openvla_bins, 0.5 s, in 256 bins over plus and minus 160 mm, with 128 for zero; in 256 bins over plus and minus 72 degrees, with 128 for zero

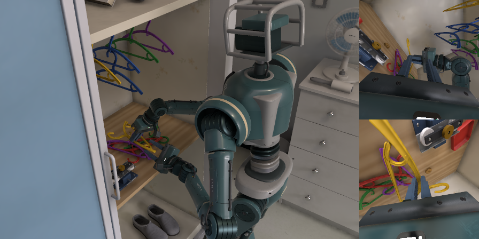R -205 87 1588, -56 66 50, -58 11 -80, 10. L -121 113 1448, -73 -44 53, 48 -87 -7, 36. Base. Camera 1084, -1 -83 -55

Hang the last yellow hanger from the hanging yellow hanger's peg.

135 102 96 104 141 150 1 143 136 131 132 132 127 84 128 128 128
